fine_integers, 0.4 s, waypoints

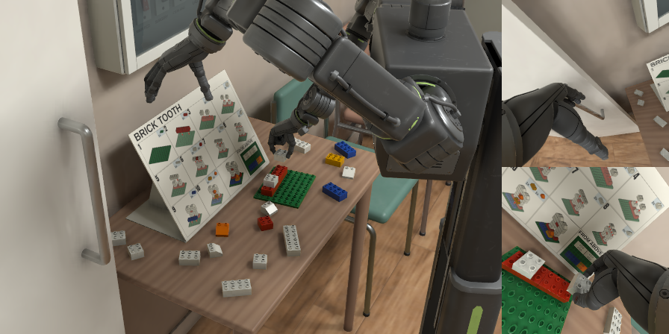R 311 -479 73, 0 -1 -100, 93 -38 0, 17, tips 13 18 104, 13 59 105, 6 36 56, -8 35 50, -18 34 45. L 471 53 517, 0 0 -100, -100 0 0, 81, tips 13 10 103, 18 -89 104, 3 -90 105, -11 -90 102, -24 -88 86. Base. Camera 248 1093 1058, 8 -83 -55, -100 -10 0
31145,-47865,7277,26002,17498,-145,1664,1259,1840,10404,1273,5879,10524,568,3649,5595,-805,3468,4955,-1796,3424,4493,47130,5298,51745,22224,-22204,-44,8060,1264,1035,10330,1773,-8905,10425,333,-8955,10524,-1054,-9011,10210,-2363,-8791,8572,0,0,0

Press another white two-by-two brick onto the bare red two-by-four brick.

31631,-45400,5307,25228,18668,9,157,1289,2437,10299,1338,5342,10413,565,3649,5607,-813,3428,4979,-1771,3430,4493,47144,5232,51743,22221,-22201,-40,8060,1264,1035,10330,1773,-8905,10425,333,-8955,10524,-1053,-9011,10210,-2363,-8791,8572,-2,-7,3
